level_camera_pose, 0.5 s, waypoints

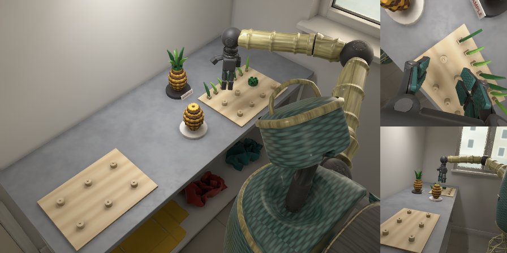R 164 1065 1277, -1 100 -2, 9 2 100, 67. Base. Camera 1997, 0 73 68, 100 1 0
R541766569499600498509502600067 B500500500

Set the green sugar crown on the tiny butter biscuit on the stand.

R573779602499600500524501597067
